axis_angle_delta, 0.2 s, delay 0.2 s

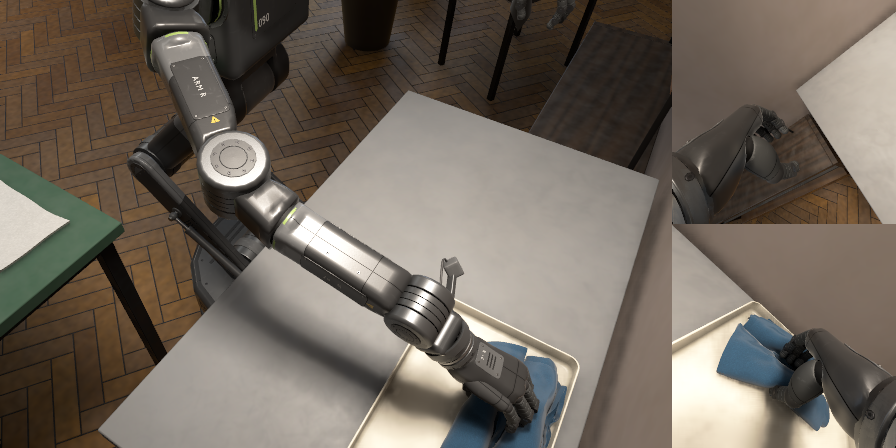R 706 -413 27, 15 2 -99, 98 11 16, 46, tips 15 15 124, 21 77 125, 4 76 126, -13 76 122, -28 76 110. L 525 297 244, 0 0 -100, -100 7 0, 47, tips 15 -15 124, 21 -78 125, 4 -78 125, -13 -78 121, -28 -80 110. Base. Camera 640 -800 767, -30 58 -75, 88 48 1

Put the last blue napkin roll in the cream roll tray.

right position: -0.4 -0.1 0.1; rotation: -0.13 0.99 -0.01 2.7; gripper: 4.7; thumb: 0.0 0.0 0.0; index: 0.0 0.1 0.0; middle: 0.0 0.2 0.0; ring: 0.0 0.1 0.0; little: 0.1 0.4 -0.1
left position: 0.0 0.0 0.0; gripper: 4.8; thumb: 0.0 0.0 0.0; index: 0.0 0.0 0.0; middle: 0.0 -0.1 0.0; ring: 0.0 0.0 0.0; little: 0.0 0.1 -0.1
base: 0.0 0.0 0.0
